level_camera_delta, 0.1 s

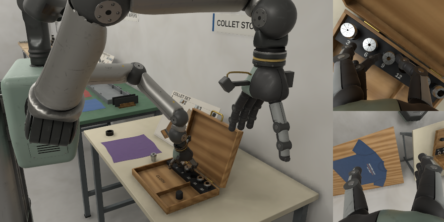R 191 262 571, 0 100 0, -32 0 95, 126, tips 0 -75 145, 23 74 147, 0 74 147, -23 74 147. L 93 743 1268, 21 90 37, 87 0 -50, 27, tips 0 24 145, 23 -77 145, 0 -21 146, -23 -82 144. Base. Camera 788, 0 34 94, 100 1 0

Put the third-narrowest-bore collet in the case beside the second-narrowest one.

R500500500 L500500500500500500504t500503500i500499500m500498499r500500500 B500500500
